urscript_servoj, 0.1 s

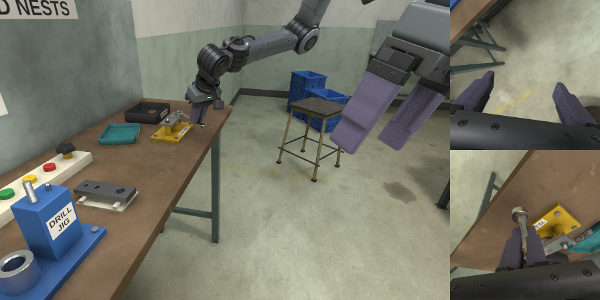R joints -13 28 -2 102 -10 -86 100, 373 -448 72, 7 -43 -90, 99 15 1, 12. L joints 3 4 -22 123 35 -111 80, 425 128 249, 21 -22 -95, -98 -2 -21, 94. Torso joints 624. Camera 703 264 364, -47 -76 -46, -86 52 2
servoj([-0.2215, 0.4810, -0.0394, 1.7725, -0.1702, -1.5029, 1.7530]) # right
rq_move(223) # right
servoj([0.0477, 0.0695, -0.3807, 2.1389, 0.6191, -1.9298, 1.3972]) # left
rq_move(0) # left
set_torso([0.624])

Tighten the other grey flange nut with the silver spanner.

servoj([-0.2587, 0.4661, 0.0261, 1.8354, -0.4620, -1.5008, 1.9201]) # right
rq_move(255) # right
servoj([0.0486, 0.0694, -0.3802, 2.1379, 0.6190, -1.9294, 1.3965]) # left
